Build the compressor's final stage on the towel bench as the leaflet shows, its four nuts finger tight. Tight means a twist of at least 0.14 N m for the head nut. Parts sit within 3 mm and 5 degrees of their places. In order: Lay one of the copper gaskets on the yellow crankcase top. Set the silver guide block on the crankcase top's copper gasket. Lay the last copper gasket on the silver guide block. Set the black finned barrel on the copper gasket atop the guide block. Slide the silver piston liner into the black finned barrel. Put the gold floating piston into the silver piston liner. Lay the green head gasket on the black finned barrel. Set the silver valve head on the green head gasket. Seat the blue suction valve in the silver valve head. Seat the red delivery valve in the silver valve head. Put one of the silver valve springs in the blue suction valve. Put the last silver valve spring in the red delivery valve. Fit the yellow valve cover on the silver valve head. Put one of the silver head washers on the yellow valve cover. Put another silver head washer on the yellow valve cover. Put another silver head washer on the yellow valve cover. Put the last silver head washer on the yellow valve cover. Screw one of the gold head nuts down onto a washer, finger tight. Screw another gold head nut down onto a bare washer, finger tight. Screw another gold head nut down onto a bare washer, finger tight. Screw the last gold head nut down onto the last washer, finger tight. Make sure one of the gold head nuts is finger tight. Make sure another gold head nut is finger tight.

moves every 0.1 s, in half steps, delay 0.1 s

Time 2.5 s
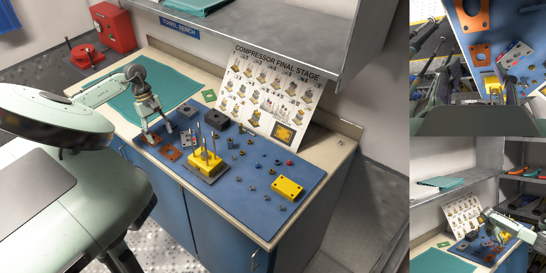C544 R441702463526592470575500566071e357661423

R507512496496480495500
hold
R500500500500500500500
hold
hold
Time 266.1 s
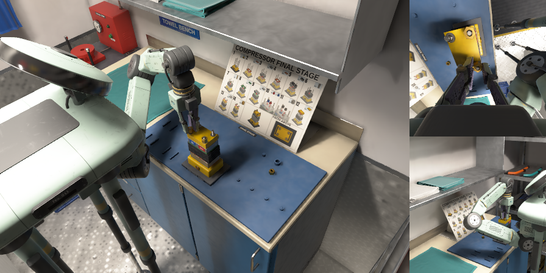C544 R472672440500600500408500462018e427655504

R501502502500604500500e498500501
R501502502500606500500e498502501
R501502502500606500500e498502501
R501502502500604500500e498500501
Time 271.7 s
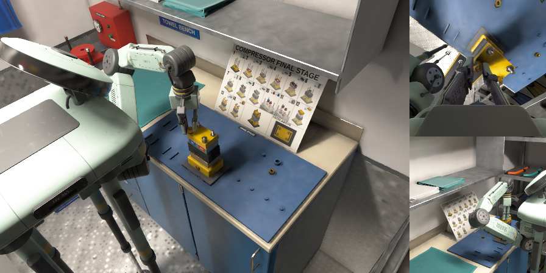C544 R472672440500600500600500491018e410643497

R500500500500590500500
R500500500500606500500e582560535
R500500500500604500500e555540521
R500500500500604500500e530522509
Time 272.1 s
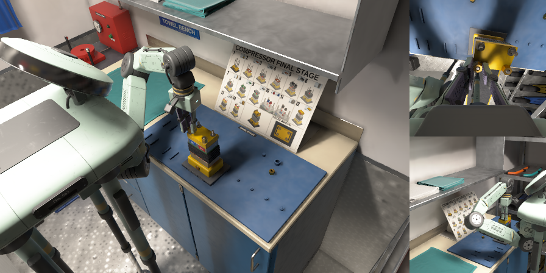C544 R472672440500600500568500427018e425654504

R500500500500606500500e521516506
R500500500500608500500e511508503
R498500501500606500500e503502501
R498500501500604500500e500500500
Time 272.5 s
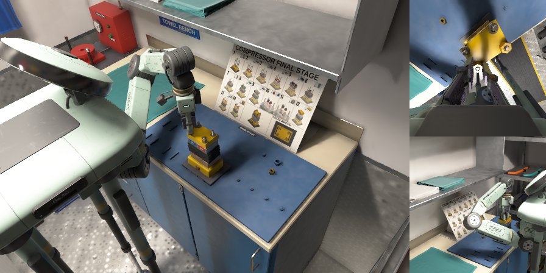C544 R473672440500600500494500400018e427656504

R498500501500604500500e498500501
R498500501500606500500e498500501
R498500501500604500500e498502501
R499500503500606500500e497500499
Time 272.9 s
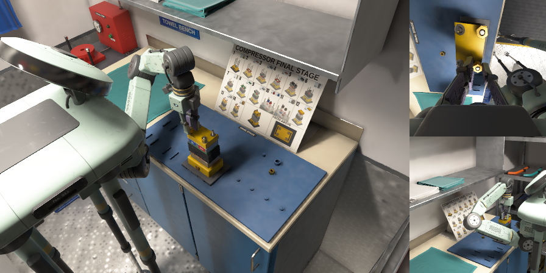C544 R472672440500600500424500435018e428656504

R499500503500606500500e497498499
R501500502500606500500e500500500
R501500502500604500500e500500500
R501500502500606500500e498500501
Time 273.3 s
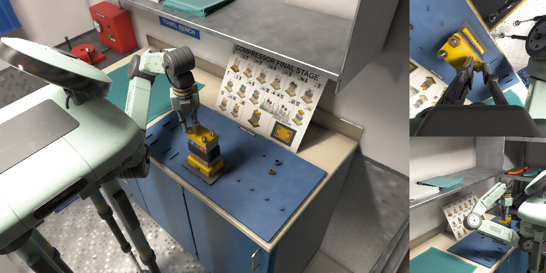C544 R472672440500600499400500509018e428656504

R501500502500606500500e498500501
R501500502500604500500e498500501
R501500502500604500500e498500501
R501500502500606500500e498500501
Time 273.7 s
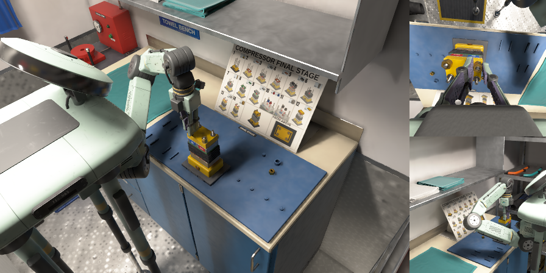C544 R472672440500600500437500578018e428656504

R501500502499606498500e498500501
R501500502499606498500e498500501
R501500502500604500500e498500501
R503500501500606500500e499498498
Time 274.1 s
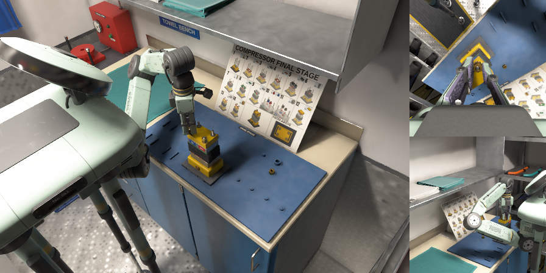C544 R472672440500600500513500599018e427656505

R503500501500598500500e500500500
R502500499500562500500e500500500
R500500500500520500515
R500500500500504500508
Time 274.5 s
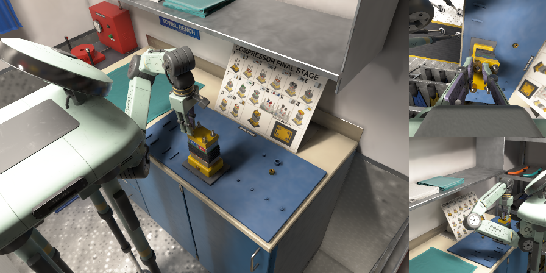C544 R472672440500600500557500582019e428656504

hold
hold
R500500500500492500500
R500500500500454500500e457470488
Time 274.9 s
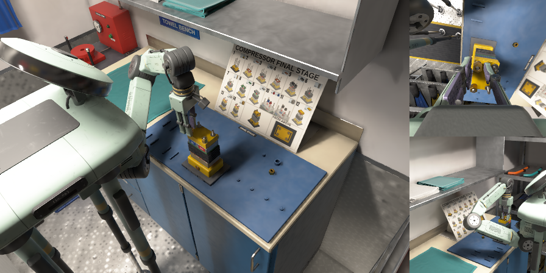C544 R472672440500600500555500583026e427656504

R500500500500414500500e421444474
R500500500500396500500e409434463
R500500500499396498500e430450465
R500500500499396498500e465478482
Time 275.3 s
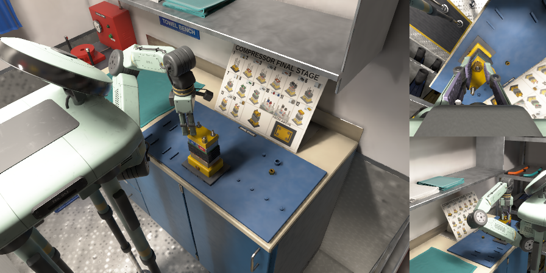C544 R472673440500600500487500599026e411644498

R500500500500396500500e492496496
R500500500500396500500e500500500
R500500500500396500500e503502501
R500500500500394500500e503502501
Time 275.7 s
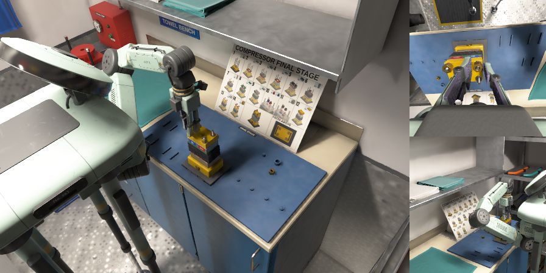C544 R472673440500600500420500560026e410643497

R501500502500394500500e497498499
R500500500500394500500e503502501
R500500500500394500500e503502501
R500500500500396500500e497498499
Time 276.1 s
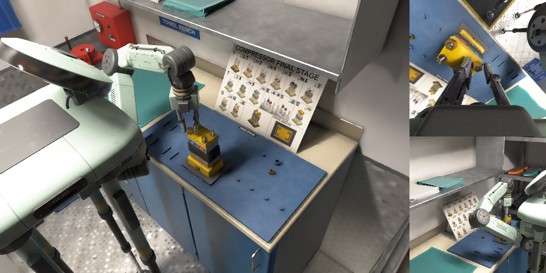C544 R472673440500600500401500483026e410643497

R500500500500396500500e500498500
R500500500500396500500e500500500
R500500500498394501500e501502502
R500500500498396501500e501502502
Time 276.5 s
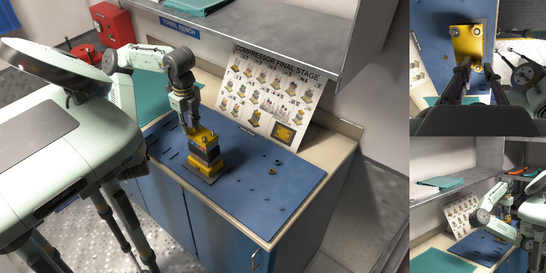C544 R472672440500600500444500417026e409643497

R500500500500396500500e497498499
R500500500500394500500e503502501
R500500500500394500500e503502501
R500500500500392500500e499498498
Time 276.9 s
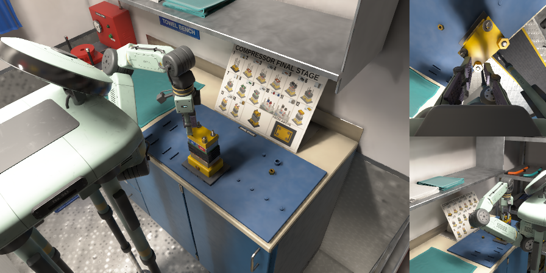C544 R472672440500600500520500402026e410643497

R500500500500394500500e500500500
R500500500500398500500e499500498
R500500500500396500500e500500500
R500500500500392500500e503500501
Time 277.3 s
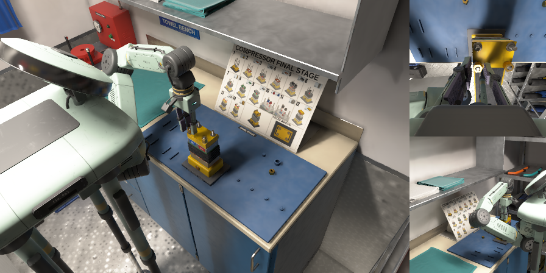C544 R472672440500600500584500446026e409643497

R500500500498402501500e495496497
R500500500498440501500e492496494
R500500500500478500500
hold
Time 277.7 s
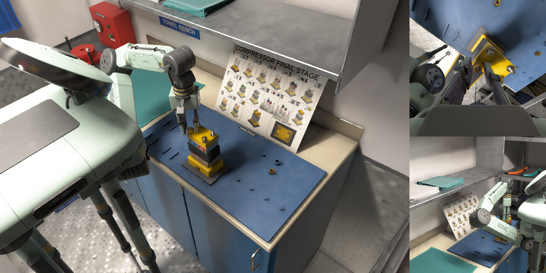C544 R472673440500600500600500491026e408642496

hold
R500500500500502500483
hold
hold
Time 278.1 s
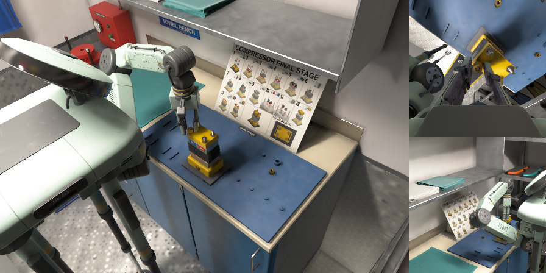C544 R472673440500600500600500491020e408642496

hold
hold
hold
hold
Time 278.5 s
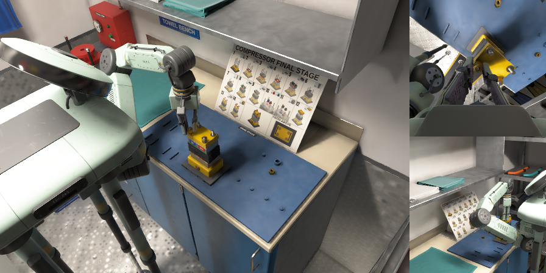C544 R472673440500600500600500491018e408642496

hold
R500500500500544500500
R500500500500590500500
R500500500500604500500
R500500500500606500500e567546525
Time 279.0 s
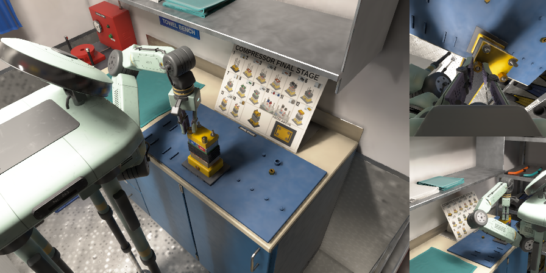C544 R472673440500600500586500450018e421651502

R500500500500604500500e533522511
R500500500500604500500e508506504
R500500500500604500500e500500500
R500500500500606500500e509508503
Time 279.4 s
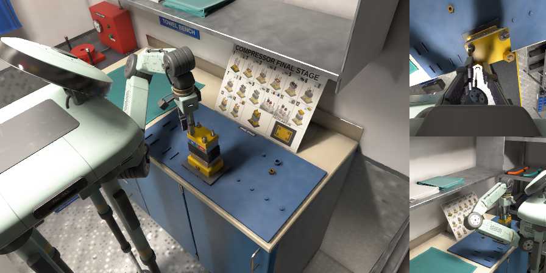C544 R472673440500600500524500403018e425654504

R500500500500604500500e518514505
R498500501500606500500e514512504
R498500501500606500500e504504501
R498500501500606500500e498500501
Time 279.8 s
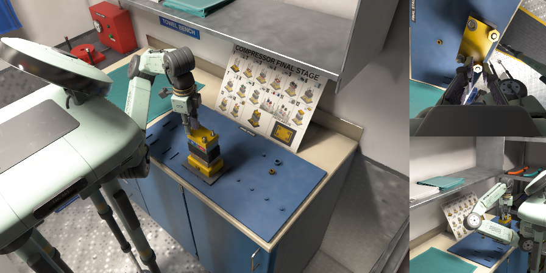C544 R472673440500600500447500415018e428656505

R501500502500606500500e498500501
R501500502500606500500e498500501
R501500502500606500500e498500501
R501500502500606500500e498500501
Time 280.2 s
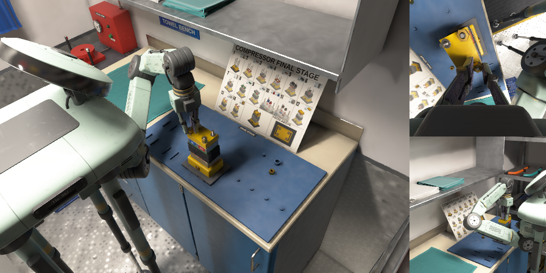C544 R472673440500600500402500479018e428656505

R501500502500606500500e498500501
R501500502500606500500e498500501
R501500502500608500500e498500501
R501500502500606500500e498500501
